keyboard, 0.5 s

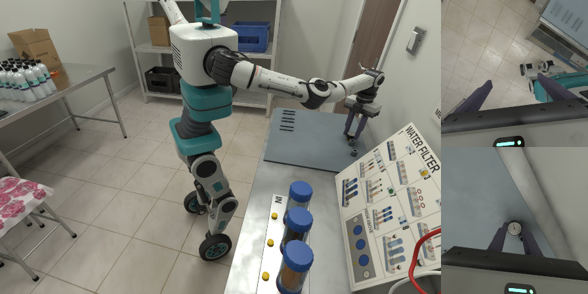R 575 592 875, -2 100 -1, 54 0 -84, 39. L -18 257 1330, 0 100 0, 36 0 -93, 128. Base. Camera 633, -2 59 80, 100 3 0

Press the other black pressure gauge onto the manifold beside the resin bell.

R> a20 r57 s17 q2 x38
